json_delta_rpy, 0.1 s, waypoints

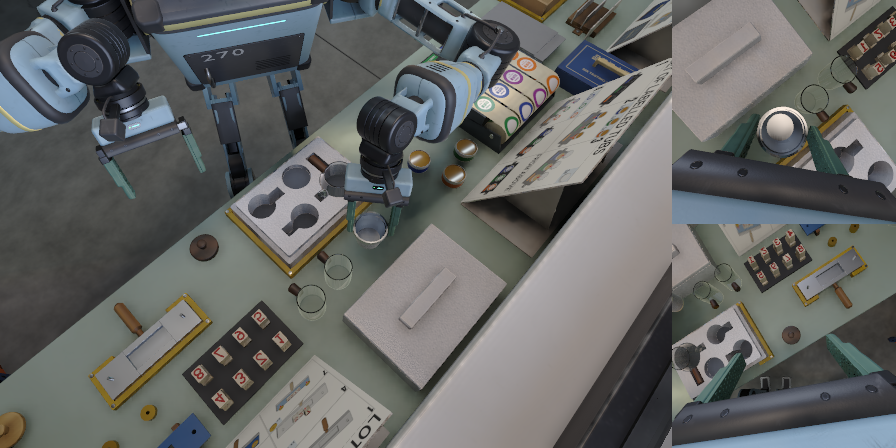R 446 -187 237, 41 7 -91, 18 -98 0, 110. L 583 142 136, 36 -15 -92, -37 -93 1, 65. Base. Camera 878 -17 818, -42 13 -90, 27 96 1

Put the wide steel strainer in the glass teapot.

{"right": {"position": {"x": -0.1, "y": 0.1, "z": 0.3}, "rotation": {"roll": 0.2, "pitch": -0.1, "yaw": 0.3}}, "left": {"position": {"x": -17.9, "y": -1.5, "z": 11.7}, "rotation": {"roll": 0.1, "pitch": 0.2, "yaw": -0.9}, "grip": 0.54}, "base": {"forward": -0.2, "left": 0.3, "turn_left": 0.0}}
